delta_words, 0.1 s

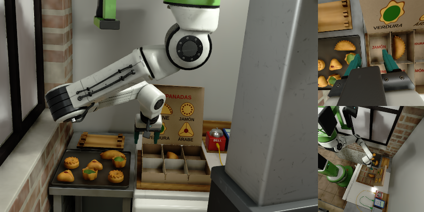R -10 581 1272, -6 90 44, 99 0 14, 65. Base. Camera 696, 2 33 94, 100 -7 0

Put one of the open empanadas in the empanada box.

R left 56 up 1 near 11 tipnear 1 ccw 2 B500500500
